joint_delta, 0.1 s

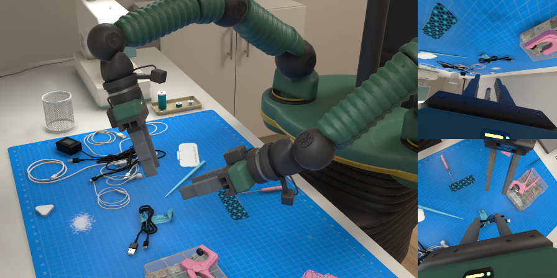R joints 4 48 0 52 21 85 36, 610 -144 135, -6 37 -93, 69 69 23, 40. L joints 28 42 44 105 66 27 -131, 584 -49 116, 35 -79 -50, 93 34 12, 40. Torso joints 479. Camera 1166 574 675, -63 -62 -47, -71 71 0

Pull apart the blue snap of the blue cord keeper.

R498500501457500542518500 L500500500500500500501500
